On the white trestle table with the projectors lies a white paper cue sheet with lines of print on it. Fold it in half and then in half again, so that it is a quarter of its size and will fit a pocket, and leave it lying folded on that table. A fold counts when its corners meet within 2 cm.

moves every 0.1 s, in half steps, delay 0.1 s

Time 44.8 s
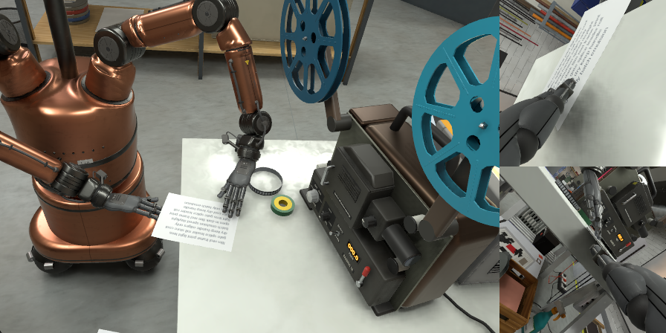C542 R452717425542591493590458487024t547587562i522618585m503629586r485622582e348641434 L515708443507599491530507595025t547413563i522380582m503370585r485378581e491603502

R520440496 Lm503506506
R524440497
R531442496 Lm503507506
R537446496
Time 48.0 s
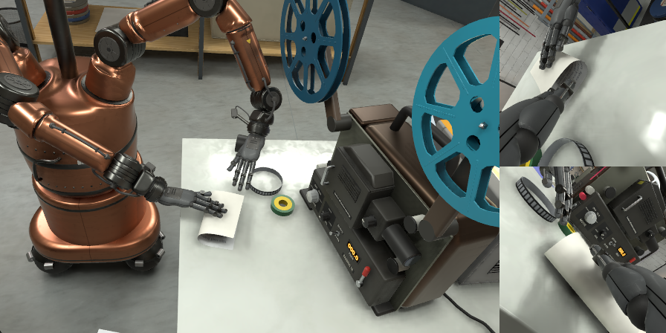C542 R487703419535594497593465491024t547587562i522618584m503629586r485622582e380642445 L519699461500600499525501597025t547413563i522380581m504371586r485378581e487594508

R496522500500500517500
R498522501502500514500
R498522501501500513500
R498520501500500511500
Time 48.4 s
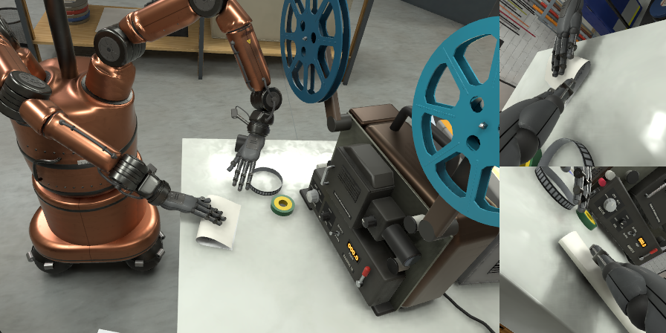C542 R485708419522598498597478492024t547587562i522618584m503629586r485622582e385642449 L519699461500600499525501597025t547413563i522380581m504371586r485378581e487595508

R498512501
Ri501502497
hold
Ri501501498
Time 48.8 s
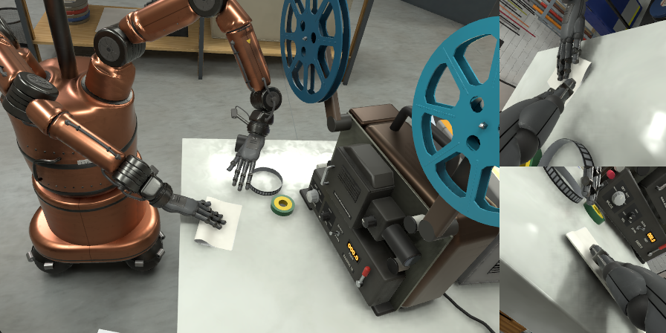C542 R485710419518598498598482492025t547587562i522620583m503630584r485622582e387644451 L519699461500600499525501597025t547413563i522380581m504371586r485378581e487595508

Rm501498501 L498500494498500501500
L486498467496500502500
Ri501501497 L476500441494500502500
Ri501501497 L480516450
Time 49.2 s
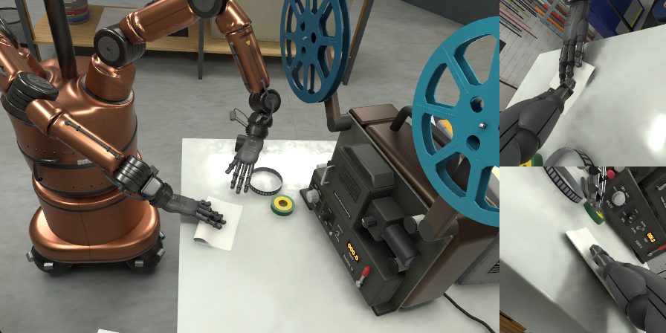C542 R485710419518598498598482492025t547587562i522620582m504630584r485622582e387644451 L517699456499600497526504597025t547413563i522380581m504371586r485378581e487595507

Ri501501497 L491534473498500501500
R500502500i500501496m500498502 L498542490
R500498500i501502495m500498503 L499540498
R498482501i500501497 L498524501
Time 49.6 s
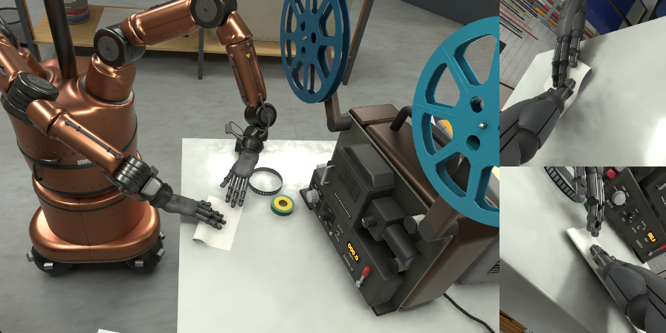C542 R485710419518598498598482492025t547587562i523621581m504630583r485622582e387644451 L515706450498600495526505597025t547413563i522380581m504371586r485378581e489600504

R497462503i500499501
R492454512500504504500i500500501
R485458526501508508500i500500502m500501499 Lm500503504
R472474544503510512500i500500502 Lm500504505
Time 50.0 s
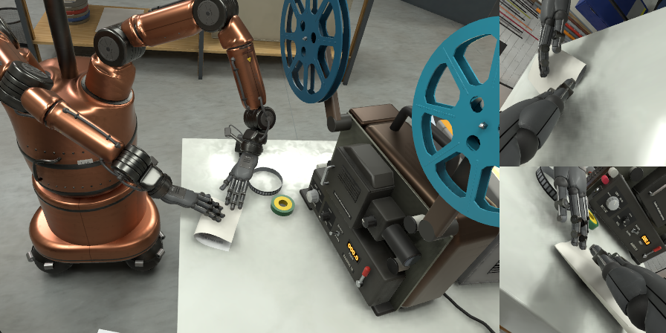C542 R483703421515599498598484490025t547587562i523621579m504628587r485622582e386636450 L515708450498600494525506597026t547413563i522380581m504369583r485378581e491602504

R465492553503512514500 L500502500502500499500m500505505
R474512537502510510500i500499501 Lm500505506
R490528513i500501499 Lm500505506
R498536501501500502500i500501499 Lm500506506
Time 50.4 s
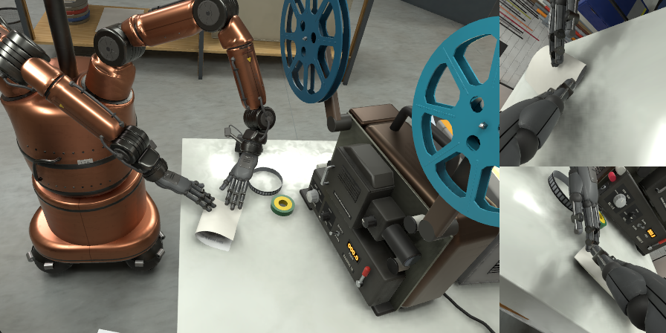C542 R477703429508600499598492483025t547587562i523621581m504629586r485622582e386620454 L515708450498600494525506596026t547413563i522380581m504369583r485378581e491602504

R500534500i500499500 Lm500506507
R500520500i499500500 Lm500506507
R500502500i500499501 Lm500507507
R500480500 Lm500507507
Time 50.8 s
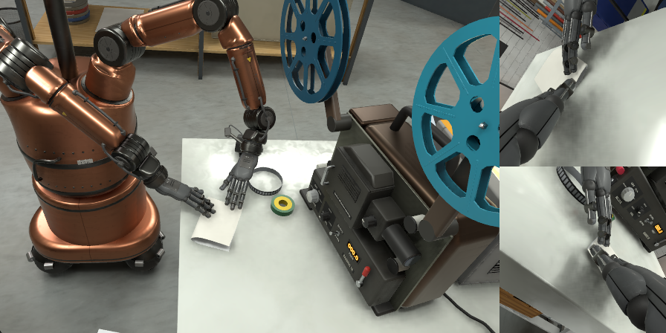C542 R477708429508600499598492483026t547587562i523621580m504630584r485622582e387624453 L515708450498600494525507596026t547413563i522380581m504370584r485378581e491602504

R500460496i500499501m500498502
R498460479500506500500m500499501 Lm500507508
R494472459500514500500 Lm500508508
R493486445500518500500
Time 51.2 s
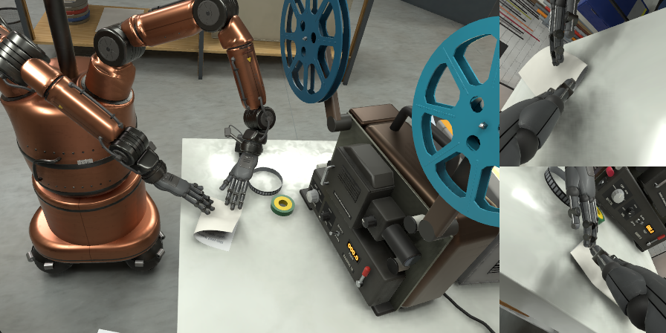C542 R477701426507600499598493480024t547587562i523620582m504628586r485622582e386620453 L515708450498600494526507596025t547413563i522380581m504370584r485378581e491602504

R490500439500520500500 Lm500508509
R492514449500516500500
R496524465500510500500 Lm500508509
R500536483
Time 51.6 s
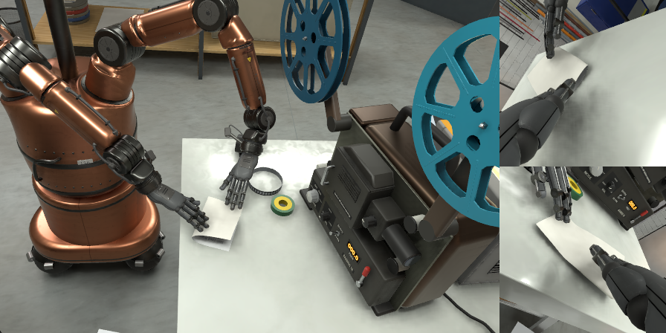C542 R475702415507600498594493467024t547587562i523620582m504628586r485622582e386623453 L515707450498600493525507596025t547413563i522380581m504370585r485378581e491602504

R500536496 Lm500509509
R500522500
R500508500
hold
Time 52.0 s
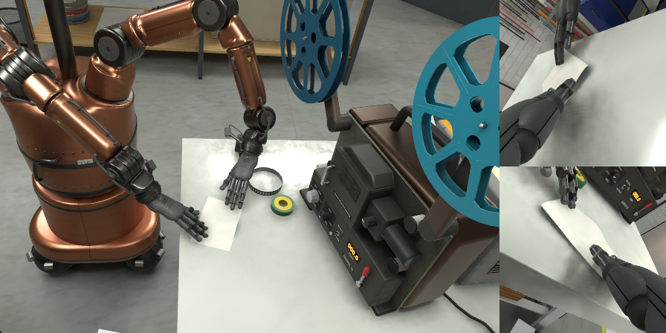C542 R475708413507600498594492466025t547587562i523620582m504630585r485622582e387629452 L515707450498600493526507596025t547413563i522380581m504371585r485378581e491602504

hold
L501496502
Rm500498502 L502486499e494488502
Rm499498503 L500468500504500498500m499507507
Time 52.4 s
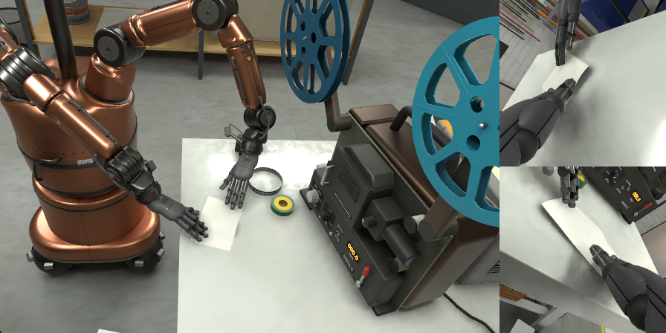C542 R475708413507600498594492466025t547587562i523620582m504630584r485622582e387629452 L515706450498600494526507596024t547413563i522380581m504374588r485378581e490602504

L494456502500502496500
L475468502497510488500m500496496
Rm499497503 L461492501496518480500m500493493
Rm499497504 L468516502496514484500
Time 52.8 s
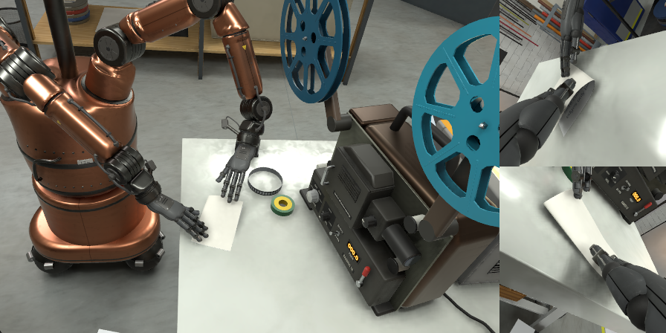C542 R475708413507600498594492467025t547587562i522620581m504630584r485622582e387629452 L512700450505600493531506595022t547413563i522380581m503376591r485378581e487595506

L484532502497508493500m500496496
L494540500
R498498501m500498502 L497536499
R494482496501496502500 L500522500
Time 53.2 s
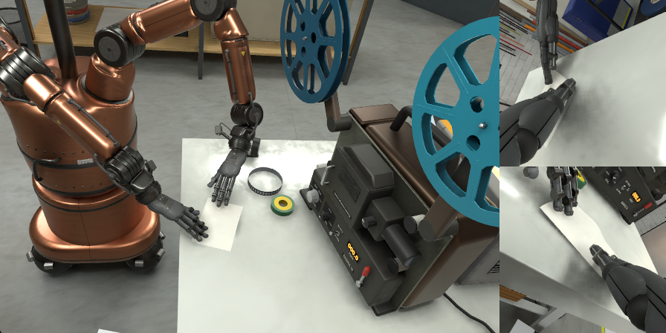C542 R475708413508600497594492467025t547587562i523620581m503630585r485622582e387629452 L508707450510599491536505593025t547413563i522380581m503371585r485378581e489598507

R490470487500490500500
R485482474499480498500 Lm501503503
R480506467498472496500 Li501501502m501504504
R484526476498480496500m500503496 Lm501504505
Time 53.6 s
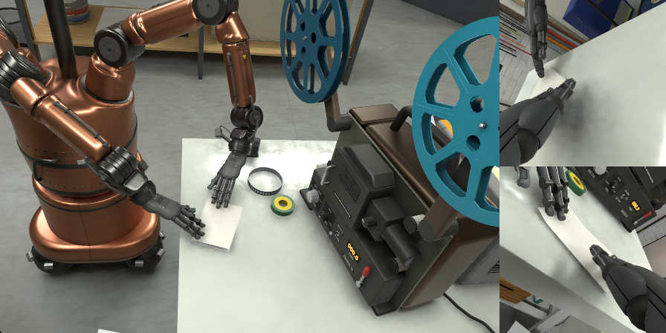C542 R473705410509600498597491478023t547587562i523620581m503626590r485622582e383630449 L509708450509599489537507593027t547413563i522379580m503369582r485378581e490600507

R494534491 L498500501i501502502m501505505
R500524500 L500482500i500503503m501505506
Rm500502498 L498464496504498498500i500502502m501505505
Rm500501498 L492458490502490499500m501501501
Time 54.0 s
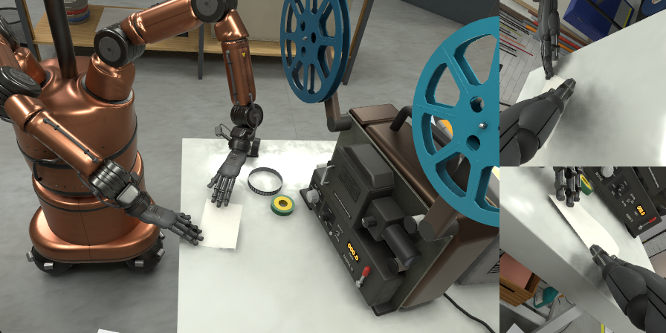C542 R472709407512599497598488483025t547587562i523620581m504630584r485622582e380638446 L509706450510599490536506593024t547413563i523381582m504373587r485378581e489598507

L486464486500480500500i500499499m500498498
Rm500499500 L480478482500472500500
Rm500499500 L478492479500466500500e498492520
Rm500499500 L478498479500468500500e503500518
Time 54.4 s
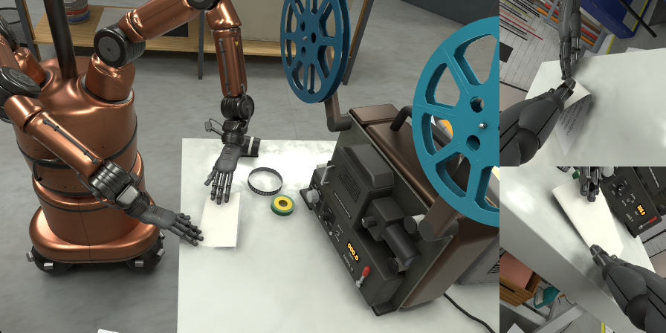C542 R471709407512599497598488483026t547587562i522621581m504631583r485622582e380638446 L505699446512599492520506598024t547413563i523380582m504372586r485378581e485592508

Rm500498500 L480500482500474500500e494496496
L479500480498476501500e479486465
Rm500498500 L477500475498472501500e464478439
Ri500499501m500496503 L477500470500466500500
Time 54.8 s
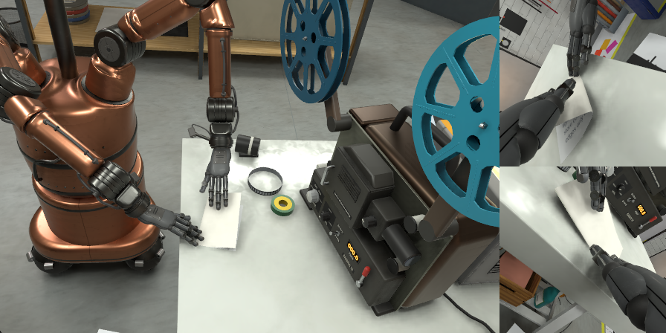C542 R472709407511599498598488483026t547587562i523621581m504631582r485622582e380638446 L500699442512599494499506600025t547413563i523380582m504372586r485378581e483590507

Rm500498501 L478504468500464500500
L481512469499466498500
Rm500499502 L488524481499478498500
Ri500498502m500496506 L497534493
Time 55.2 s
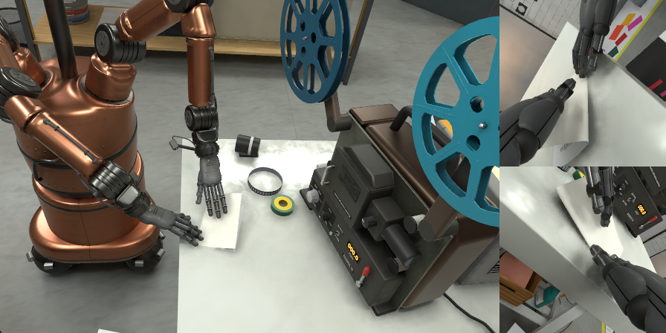C542 R472709407511599498598489483025t547587562i523621580m504630581r485622582e380638446 L496701435514599497475507597025t547413563i523380582m504372586r485378581e475588492

Rm500496507 L504538498
Rm499497505 L502534499
Ri500499502m499495507 L500520500
L498510501
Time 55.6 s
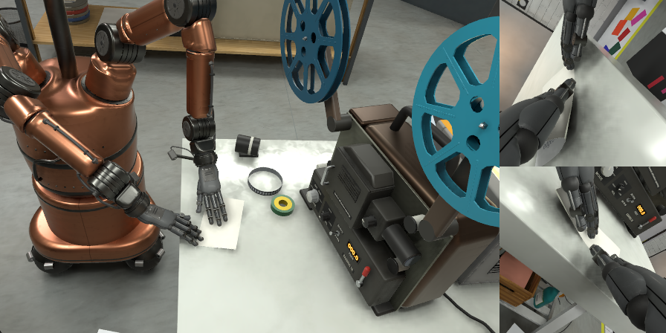C542 R471709407512599497598488483025t547587562i522620582m503630584r485622582e380638446 L496708435515599496473508596026t547413563i522379580m503369583r485378581e476593486

Rm500494507
Lm501503504
Ri500500499 Li501502502
Rm501494507 Li501502503m501504505
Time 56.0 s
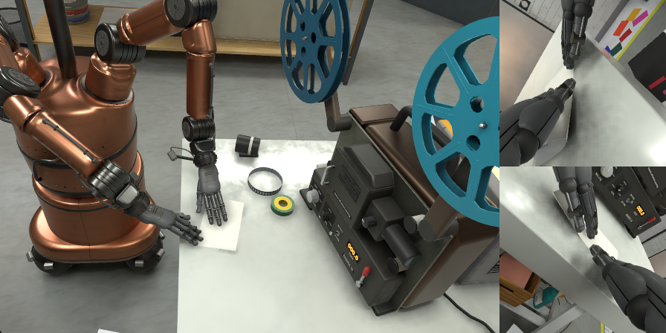C542 R471709407512599497598488483025t547587562i522620583m503630585r485622582e380638446 L496709435515599495473509596027t547413563i522378580m503369583r485378581e477594486

Li501503503
Lm501505506
Rm501495505 Li501503503
Lm501505506
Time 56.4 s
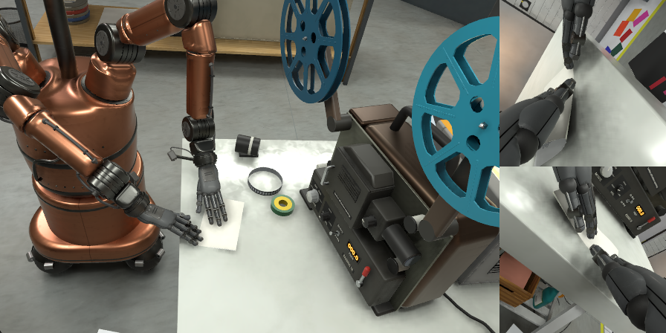C542 R471709407512599497598488483025t547587562i522620581m503630585r485622582e380638446 L496708434515599495473509596026t547413563i522379580m503370584r485378581e477594486

Rm501494506
R499490503 Li501503503m502506506
R499470503m501493507
R492462501501494502500 Li501503503
R477468501501486497500m500503497 Lm501506507
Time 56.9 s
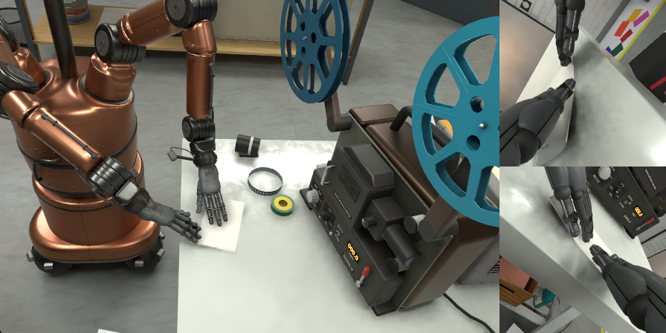C542 R471705407511599498598489484022t547587562i522620581m504624591r485622582e379636446 L496708434515599494473510596025t547413563i522380581m504370584r485378581e477594486

R461486499501480493500m499505495 Lm501506507
R452504500500472489500
R450514499500468489500m500502498 L499508507505510502500i501502503m501507507
R452520498502470488500m500501499 L500508515505524502500
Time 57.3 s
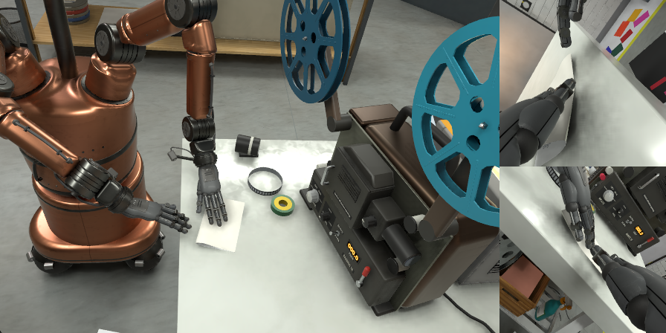C542 R463703407518598500598483502024t547587562i522620581m504628587r485622582e369635440 L496708434515599494474510596025t547413563i522380581m503370585r485378581e477594486

R464534506504474483500 L499508520506532504500m502507507
R477552513504482477500 L499506520507536501500
R492566516505490474500 L500506517507536501500m503507508
R503570518505496474500 L500508515505536502500i501503504
